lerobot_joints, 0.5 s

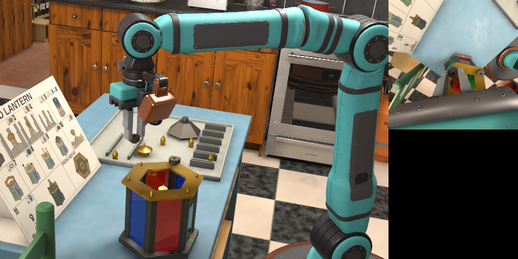R joints -5 2 92 0 86 -115, 680 53 254, 0 -1 -100, -87 -50 0, 24. Camera 789 1118 731, -21 -89 -39, -98 19 8
{"j1.pos": -5.0, "j2.pos": 2.2, "j3.pos": 91.7, "j4.pos": -0.3, "j5.pos": 85.8, "j6.pos": -114.7, "grip.pos": 21}

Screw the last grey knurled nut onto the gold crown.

{"j1.pos": -17.2, "j2.pos": 2.6, "j3.pos": 91.7, "j4.pos": 0.1, "j5.pos": 86.0, "j6.pos": -142.2, "grip.pos": 0}
